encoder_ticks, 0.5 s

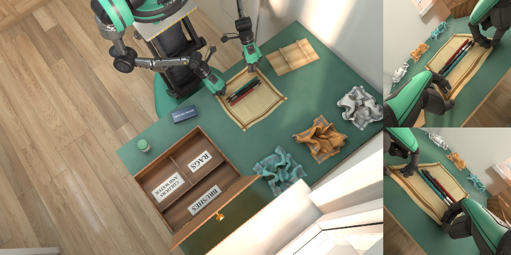R joints 3 12 -44 109 -11 -69 33, 373 12 815, 1 -1 -100, 96 26 1, 0, tips 15 42 123, 23 55 124, 6 54 124, -10 43 56, -22 42 51. L joints -16 40 -16 122 17 -54 20, 363 205 815, 0 1 -100, -97 26 0, 22, tips 15 -30 124, 24 -70 126, 6 -66 125, -10 -40 65, -21 -39 59. Torso joints 344. Base. Camera 946 -360 2203, -34 11 -93, 59 80 -12
2083,2189,1543,3285,1928,1264,2427,0,15,42,123,23,55,124,6,54,124,-10,43,56,-22,42,51,1870,2499,1864,3432,2247,1429,2276,22,15,-30,124,24,-70,126,6,-66,125,-10,-40,65,-21,-39,59,344,0,0,2048

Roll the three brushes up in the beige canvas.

2083,2189,1543,3285,1928,1264,2427,0,15,46,122,23,53,124,6,53,124,-11,43,56,-21,41,51,1871,2499,1862,3430,2247,1427,2275,15,15,-33,124,23,-62,125,6,-62,125,-10,-41,63,-21,-40,57,344,0,0,2048
